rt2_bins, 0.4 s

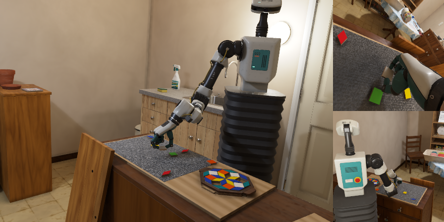R 416 -458 52, 0 0 -100, 47 -88 0, 18, tips 17 24 107, 17 68 108, 7 45 62, -10 43 56, -22 42 51. Base. Camera 1597 -288 496, -97 -13 -21, -15 99 7

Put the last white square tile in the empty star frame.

0 195 200 127 128 128 214 246 128 128 128 128 128 128 128 128 128 128 128 128 128 128 128 128 128 128
